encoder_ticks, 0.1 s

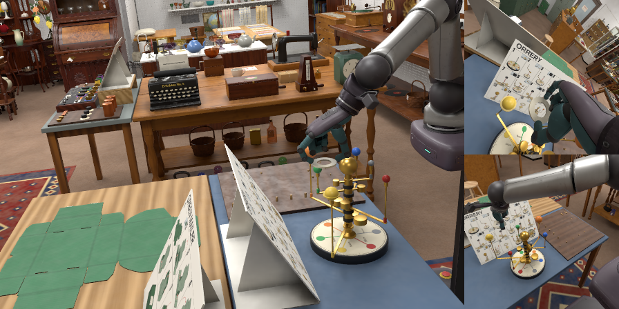R joints -52 33 -11 76 -29 50 64, 540 380 283, 0 -1 -100, 100 -8 0, 32, tips 15 15 108, 16 80 109, 6 45 65, -10 41 58, -22 41 52. Torso joints 668. Base. Camera 773 1422 736, -1 -93 -36, -99 5 -9
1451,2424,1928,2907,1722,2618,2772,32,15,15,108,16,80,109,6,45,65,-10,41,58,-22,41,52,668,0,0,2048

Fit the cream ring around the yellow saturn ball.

1397,2543,1909,2732,1733,2757,2881,17,15,19,108,16,74,108,6,45,65,-11,42,58,-21,41,53,668,0,0,2048
